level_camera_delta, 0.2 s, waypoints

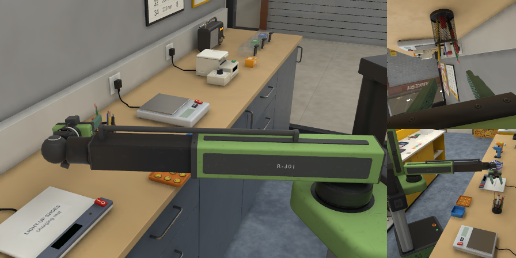R -341 591 1225, 9 13 99, -99 7 9, 65. Camera 785, 0 46 89, 100 0 0

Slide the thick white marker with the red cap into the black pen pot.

R498497476502500500533
